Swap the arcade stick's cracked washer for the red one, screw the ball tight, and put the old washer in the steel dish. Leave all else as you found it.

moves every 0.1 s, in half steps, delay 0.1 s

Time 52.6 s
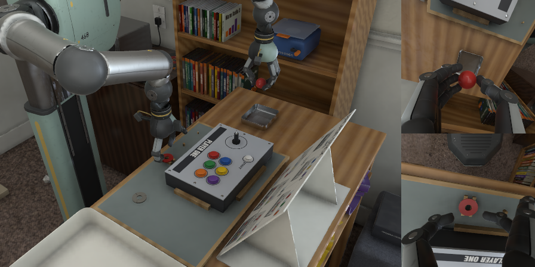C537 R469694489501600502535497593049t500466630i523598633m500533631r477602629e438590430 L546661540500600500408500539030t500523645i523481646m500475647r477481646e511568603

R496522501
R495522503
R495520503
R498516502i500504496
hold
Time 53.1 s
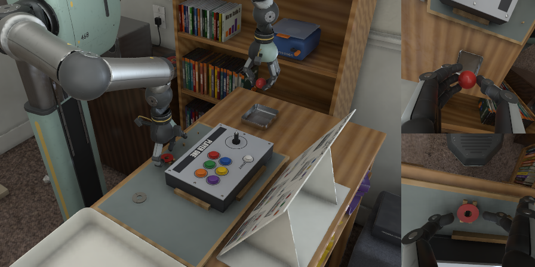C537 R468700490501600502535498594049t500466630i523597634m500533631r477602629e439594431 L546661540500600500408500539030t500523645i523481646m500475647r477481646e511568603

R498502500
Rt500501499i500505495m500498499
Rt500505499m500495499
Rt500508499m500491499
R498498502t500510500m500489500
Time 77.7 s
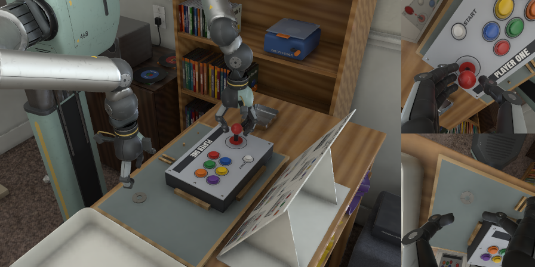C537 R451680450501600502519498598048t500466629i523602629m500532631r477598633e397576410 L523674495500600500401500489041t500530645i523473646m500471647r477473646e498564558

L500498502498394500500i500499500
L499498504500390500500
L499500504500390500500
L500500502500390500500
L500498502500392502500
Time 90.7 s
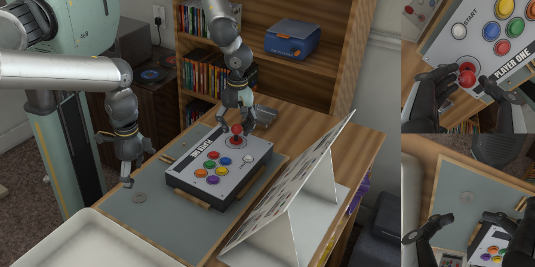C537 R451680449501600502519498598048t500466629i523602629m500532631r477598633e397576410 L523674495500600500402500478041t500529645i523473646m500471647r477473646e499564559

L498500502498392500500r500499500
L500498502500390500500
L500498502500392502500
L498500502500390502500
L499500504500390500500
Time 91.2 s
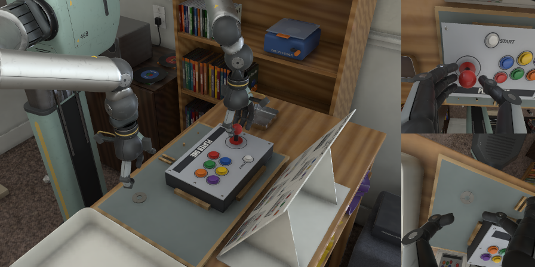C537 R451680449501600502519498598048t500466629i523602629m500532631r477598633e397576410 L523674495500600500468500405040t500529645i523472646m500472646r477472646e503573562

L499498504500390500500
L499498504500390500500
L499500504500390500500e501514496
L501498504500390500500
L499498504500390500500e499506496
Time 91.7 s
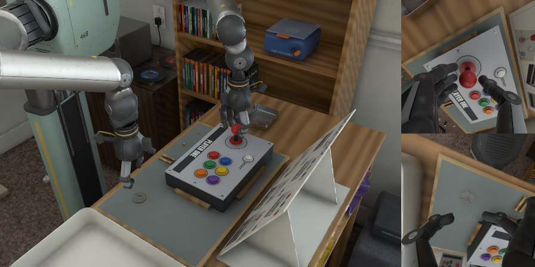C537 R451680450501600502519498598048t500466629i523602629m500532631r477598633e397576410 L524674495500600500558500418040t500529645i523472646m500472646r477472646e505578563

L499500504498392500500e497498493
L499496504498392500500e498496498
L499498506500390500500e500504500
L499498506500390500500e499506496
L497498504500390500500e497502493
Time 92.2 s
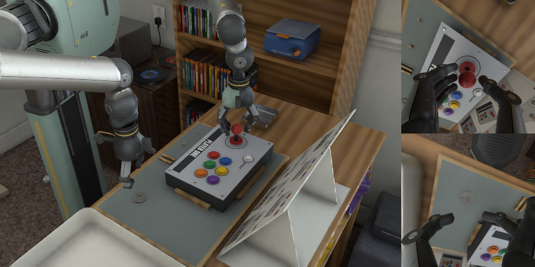C537 R451680450501600502519498598048t500466629i523602629m500532631r477598633e397576410 L524674495500600500598500519040t500529645i523472646m500472646r477472646e505578563

L497498504498390502500e499500496
L497500504498392502500e500500500
L497498506500390500500
L497498504500390500500e499506496
L497500504500390500500e497496495
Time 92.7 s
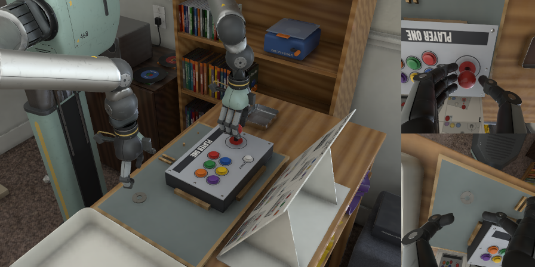C537 R451680450501600502519498598048t500466629i523602629m500532631r477598633e397576410 L523675496500600500534500594040t500529645i523472646m500472646r477472646e505579564

L495498503500390500500e497500493
L495498503498390500500t500497500i500502500m500502500r500502500e499500496
L498498502498390500500t500495500i500505500m500505500r500505500e500502500
L498498502498392500500t500495500e500508498
L497500504500390502500t500495500i500504500m500501500r500505500
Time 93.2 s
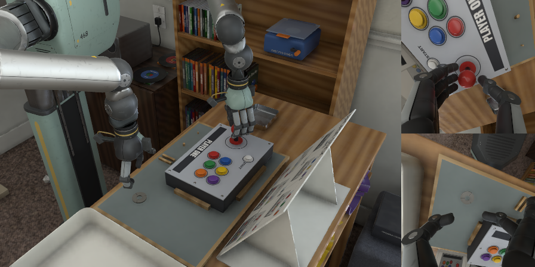C537 R451680450501600502519498598048t500466629i523602629m500532631r477598633e397576410 L523674495500600500436500577034t500526645i523476646m500474647r477476646e505578564

L497498504500400502500t500499500i500499500r500499500
L497498504500440500500t500494498i500502499m500504499r500502499e500512498
L497498504500492500500t500487495i500506498m500508498r500505498
L497498504500548500500t500482493i500509498m500511497r500509498
L500496502500590498500t500485494r500507498
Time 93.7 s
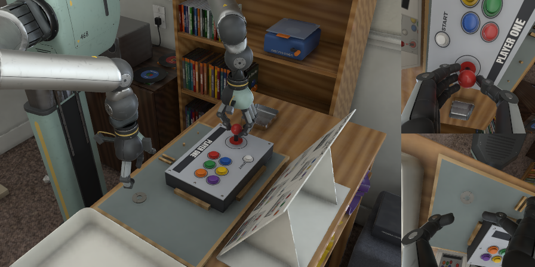C537 R451680450501600502519498598048t500466629i523602629m500532631r477598633e397576410 L523675496499600500411499546030t500521644i523480645m500474647r477480645e506580564

L502496502498608498500t500485495i500505499m500513497r500505499e491472491
L502496502500612500500t500487496
L502496500500612500500t500489496i500501500r500500501
L502496500500612500500t500491497i500499500m500511498r500499501
L500496500500610500500t500492498i500498501m500510498r500498501
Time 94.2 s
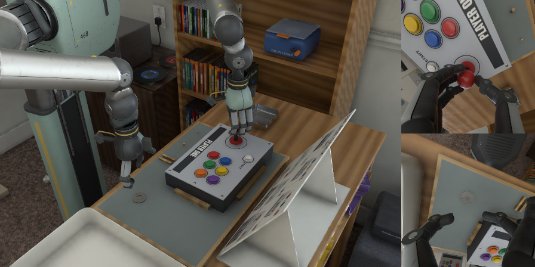C537 R451680450501600502519498598048t500466629i523602629m500532631r477598633e397576410 L523675496500600500491500600029t500520644i523486644m500474647r477486644e504573563

L498496500500610500500t500494498m500509498r500498501
L498496500500610500500t500495499i500497501r500497501
L498496502500610500500t500495499m500508499
L498496502500612500500t500496499m500507499e493494491
L498498502500610498500i500498500r500498500e499506494
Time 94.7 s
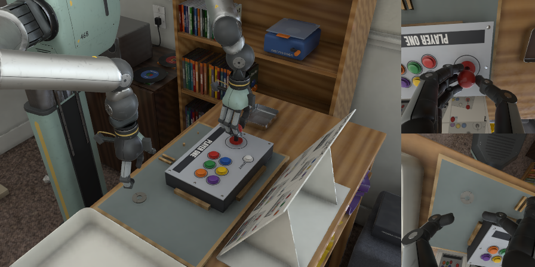C537 R451680449501600502519498598048t500466629i523602629m500532631r477598633e397576410 L524674496500600500582500557030t500522645i523483645m500474647r477483646e501568560

L498498502500608498500t500496498e499506494
R499502504 L497498504500608500500e497504492
R498516502 L497498504500610500500e497502493
R498532502 L498496502500610500500t500494498e497504493
R498548502e512540498 L498496502500610498500t500492498i500501500m500507498r500501500e499508492
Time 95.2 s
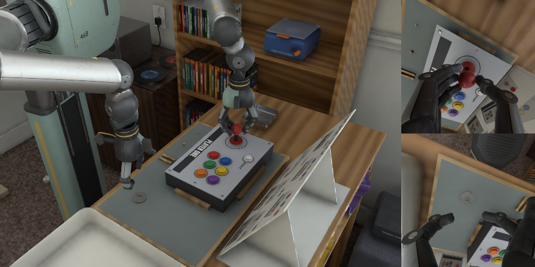C537 R451684449501600502519498598048t500466629i523602629m500532631r477598633e398578410 L524674495500600500586500449030t500523645i523481645m500475647r477481646e501568560

R498558502e513548496 L496498501500610498500t500488496i500504499m500509497r500503499e499506494
R498550502 L494498499500612500500t500480492i500508498m500514496r500507498e497502493
R498532502 L492498501500612500500t500477490i500509497m500516495r500509497e497504492
R498514502 L492498503500610500500i500507498m500518495r500508498e497504492
L492498503500610500500t500478491m500520494e497502493
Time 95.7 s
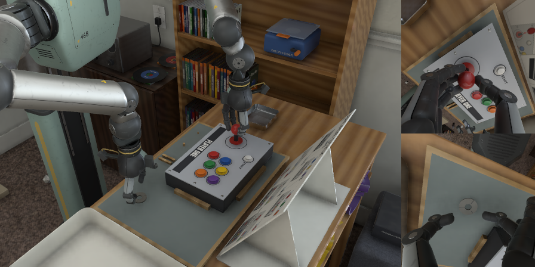C537 R451695449500600502519498598048t500466629i523602629m500532631r477598633e400586410 L524674494500600500510500400028t500520644i523489643m500474647r477486644e501568560

L491498505500610498500r500505499e499504494
L491498507500610498500t500480492m500522493r500503499e499504494
L495500507502612500500i500502500m500524492e495498493
L497500508502612500500
L499500506500612498500t500483493i500503499r500502499
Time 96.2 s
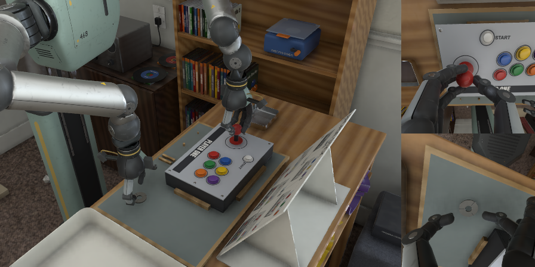C537 R451695449501600502519498598048t500466629i523602629m500532631r477598633e400586410 L522674494500600500420500440028t500517643i523490643m500471648r477490643e499566559

L499500508500602498500t500482492i500504498m500527491r500501500
L499500506500562500500
L501500504500524500500
Lt500483493i500501500m500529490r500497502
hold
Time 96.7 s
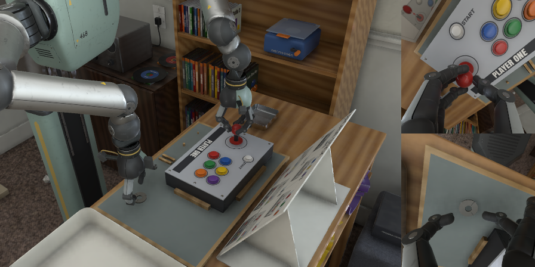C537 R451695449501600502519498598048t500466629i523602629m500532631r477598633e400586410 L522674495500600500400500494027t500516643i523493642m500471648r477494642e497562558

R499500504 Lt500488496i500500501m500519495
R499506504 Lt500497499i500500499m500506499r500499500
R499514504 Lt500501500i500500499m500499500
R499520504 Li500499500
R499520504e504522501 Li500498500r500498500e499504496
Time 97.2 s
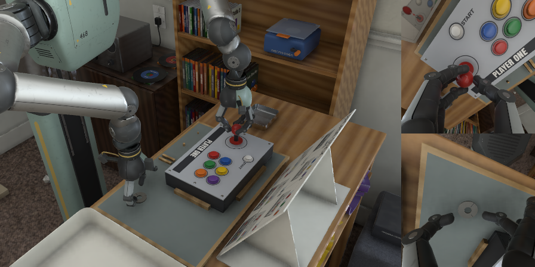C537 R451699449501600502519498598048t500466629i523602629m500532631r477598633e401587410 L522674495500600500400500495031t500518644i523493642m500469648r477495641e497562558

R501516504e500528498 Lt500501500m500499500r500497501
R499514504 Lt500503500i500495501m500497500r500494501
R500508502500500500500 Lt500509500i500485503m500494499r500485503
Lt500515500i500477504m500493498r500478504
L500498502t500514501i500473504m500493499r500468505
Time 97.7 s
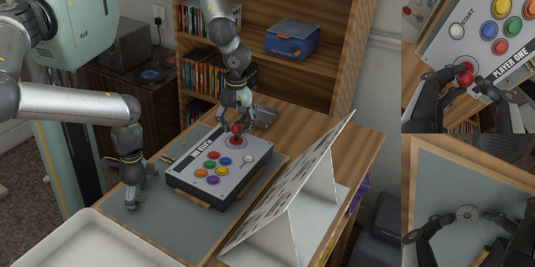C537 R451702450501600502519498598048t500466629i523602629m500532631r477598633e401591410 L522674495500600500400500495044t500525644i523480644m500464647r477483644e497562558

R497498504t500501500m500498500 Lt500509501i500486502m500497499r500480502
Rt500505500m500495500 Li500496501m500500499r500492501
Rt500508500m500491500 Lm500502500r500501500
Rt500510500 Lm500503500
Rt500506499
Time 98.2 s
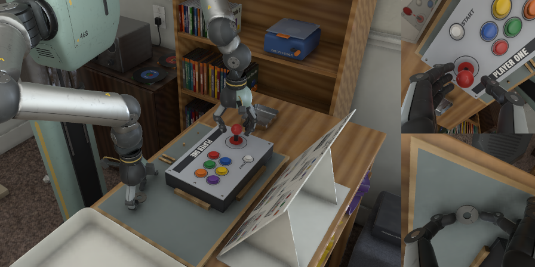C537 R451702450501600502519498598033t500474630i523602629m500524631r477598633e401591410 L522674495500600500400500495053t500534645i523467647m500463646r477466646e497562557

Rt500499499 Lm500503500
Rt500500499i500499501m500496498r500504497 Lm500503500
Rt500501498i500494505m500494497r500501500
Rt500503499r500497502 L499496504m500502500
Ri500494505m500495498r500494505 L499484504
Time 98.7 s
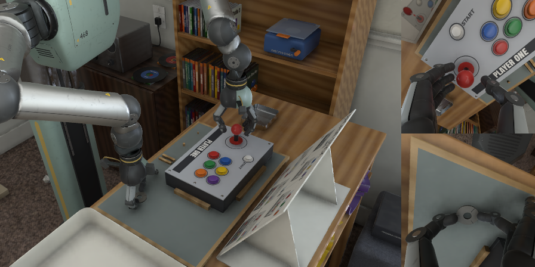C537 R451702450501600502519498598032t500473629i523598633m500523630r477596635e401591410 L522674495500600500400500495050t500534645i523467647m500466647r477466646e497561558

Rt500504499i500494505r500495504 L497470504
Ri500493505r500497502 L497454504
Ri500493505 L497442508500498500500
L491444523500492500500
Rt500504498i500494504r500496503 L486452540500488500500
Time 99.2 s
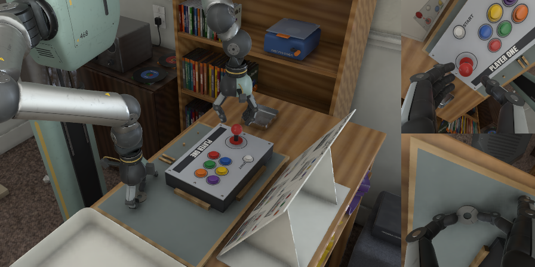C537 R451702450501600503519497598032t500473629i523593637m500523630r477593637e401591410 L521661498500600500400500491050t500534645i523467647m500467647r477467646e496553562

L480468554500482500500
L477480565500478502500
Rr500499501 L476488569500478502500
L476490571500476500500
L474490571500476500500
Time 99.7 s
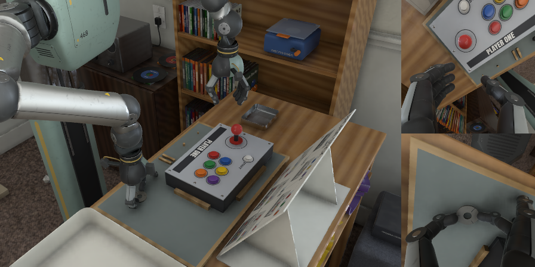C537 R451702450501600503519497598032t500473629i523592638m500523630r477592638e401591410 L514656516500600500405500470050t500534645i523467647m500467647r477467646e499546579

L474488569500476500500
L477490565500478500500
L479490560500480502500e508504556
L483492546502486502500e512514546
L488494531502490500500e510514530
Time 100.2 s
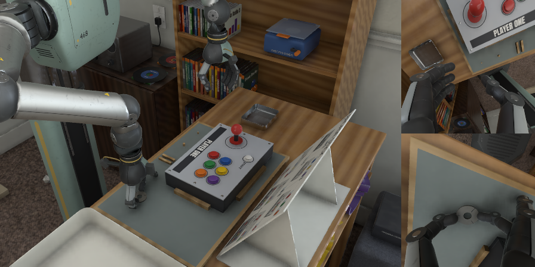C537 R451701450501600503519497598032t500473629i523591638m500523630r477592638e400592410 L509654531500600500411500454050t500534645i523467647m500467647r477467646e501545596

L494498515
hold
hold
hold
hold
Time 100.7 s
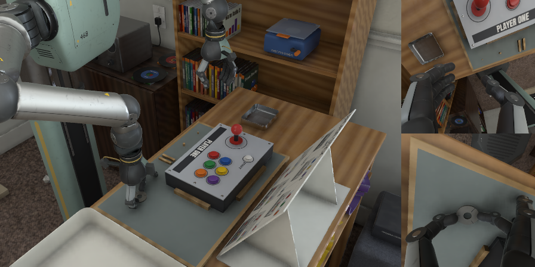C537 R451702450501600503519497598032t500473629i523591638m500523630r477592638e400592410 L509654532500600500412500453050t500534645i523467647m500467647r477467646e502546598

hold
hold
L500500502
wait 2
R498498500
R498492500
R500484500
R500470502
R500456502i500497501m500495499
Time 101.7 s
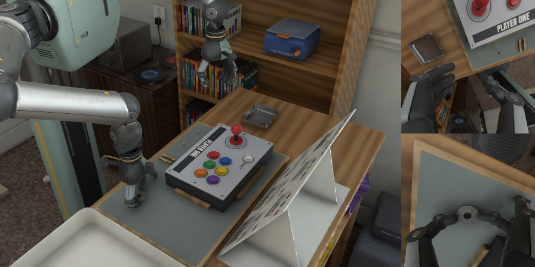C537 R451698450501600503519497598032t500473629i523588640m500523630r477591639e400590409 L509654531500600500412500453050t500534645i523467647m500467647r477467646e502546598

R497444504
R500434502i500497501
R498434502i500497502m500494498
R500440502e494468501
R500456502
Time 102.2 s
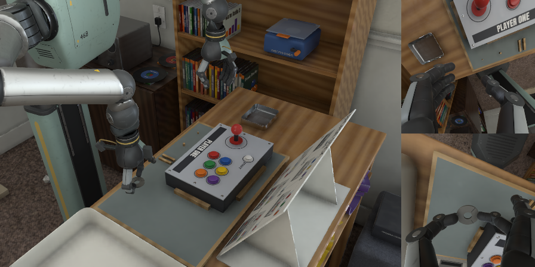C537 R451682450501600503519497598032t500474629i523583643m500523631r477591639e395583409 L509654532500600500412500453050t500534645i523467647m500467647r477467646e502546598

R498470502
R497486504
R500494502
hold
hold
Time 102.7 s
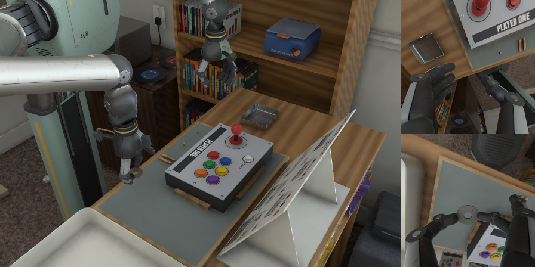C537 R451678450501600503519497598032t500474629i523582643m500523631r477591639e395581409 L509654531500600500412500453050t500534645i523467647m500467647r477467646e502546598

B500500501
B500500508
B500500522
B500500538
B500500551
B500500561
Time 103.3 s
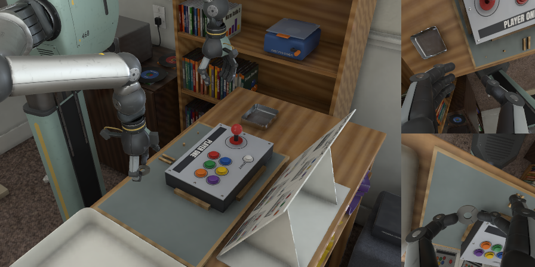C537 R462678457500600503508497600032t500474629i523582643m500523631r477591639e411581411 L510654544500600500417501444050t500534645i523467647m500467647r477467646e497546610

B500500567
B500500569
B500500567
B500500561
B500500551
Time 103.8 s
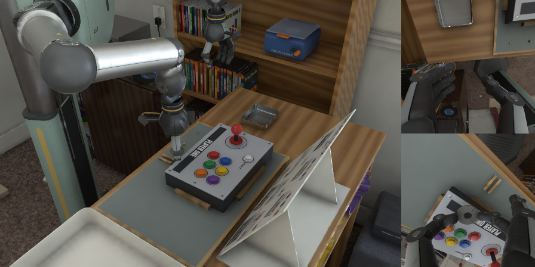C537 R484678479500600502483497599032t500474629i523582643m500523631r477591639e446581421 L509654576500600500434500425050t500534645i523467647m500467647r477467646e480546635

B500500538
B500500523
hold
L498498498500500500500
hold
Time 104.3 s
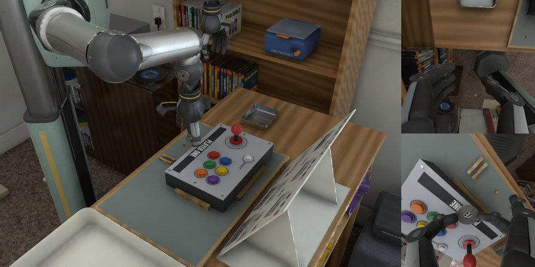C537 R489678487499600502475498597032t500474629i523582643m500523631r477591639e456581426 L507654585500600500440500420050t500534645i523467647m500467647r477467646e473546643

hold
hold
R506496517500502500500
R514496532
R525494552502504500500
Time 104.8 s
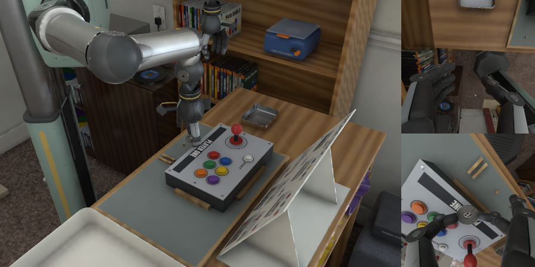C537 R491678489500600503476497597032t500474629i523582643m500523631r477591639e459580428 L507654585500600500440500420050t500534645i523467647m500467647r477467646e473546642

R535492568504508501500
R541492579504510501500
R544492585502508500500e565494570
R547494583502508500500e560492573
R551496580504508501500e552498572
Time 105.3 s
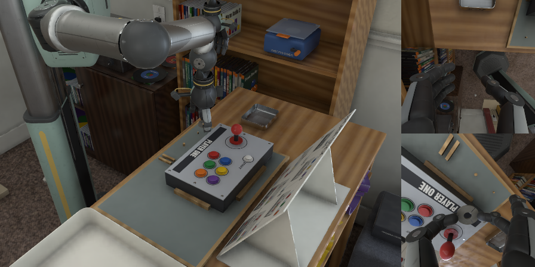C537 R503676510499600505484495599032t500474629i523582643m500523631r477591639e475579445 L507654585500600500440500420050t500534645i523467647m500467647r477467646e473546642

R558498575504508501500e547506569
R565500570504508499500e542504573
R570504564502508498500e540506576
R573508557502506500500
R575508555504506501500
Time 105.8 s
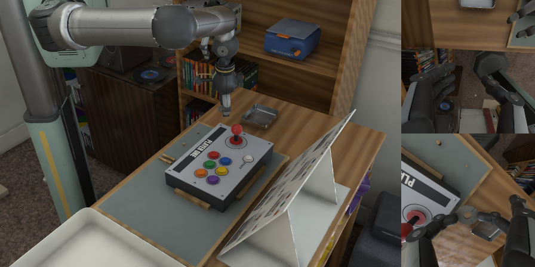C537 R522678529499600507491493599032t500474629i523582643m500523631r477591639e486580465 L507654585500600500440500420050t500534645i523467647m500467647r477467646e473546642

R577508555502506498500
R575508555502506498500
R573510555502506498500
R571514553502506498500
R566520548502506498500
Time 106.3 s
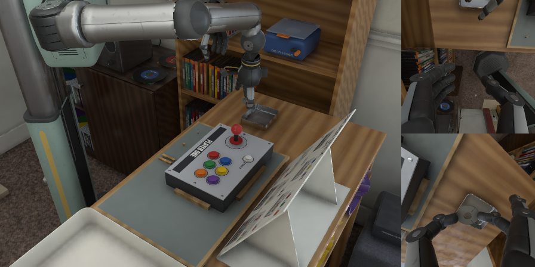C537 R543681544499600510497490600032t500474629i523582643m500523631r477591639e492586490 L507654585500600500440500420050t500534645i523467647m500467647r477467646e473546642

R546532533
R524542518500502498500
R507540505500502498500
R500530498
R499516496
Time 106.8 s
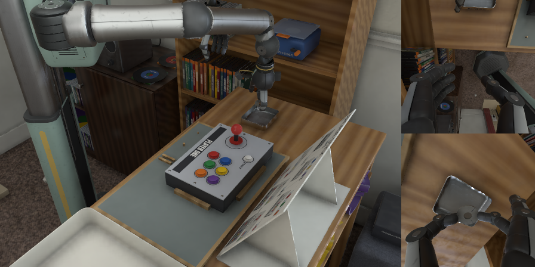C537 R551690549499599510499490599032t500474629i523582643m500523631r477591639e492594503 L507654585500600500440500420050t500534645i523467647m500467647r477467646e473546642

hold
hold
hold
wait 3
R495498495
hold
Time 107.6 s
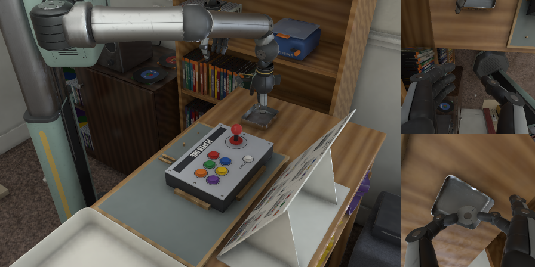C537 R551691549500599510499490599032t500474629i523582643m500523631r477591639e492594502 L507654585500600500440500420050t500534645i523467647m500467647r477467646e473546642

hold
hold
R496510499
R498522500
R498528500
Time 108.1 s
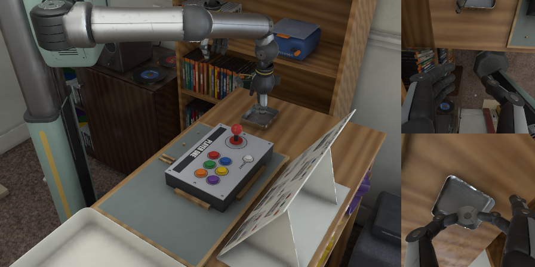C537 R551693549500599510499490599032t500474629i523582643m500523631r477591639e492596503 L507654585500600500440500420050t500534645i523467647m500467647r477467646e473546642

R498526500
R496526499
R494526499
R496524497
R496520497
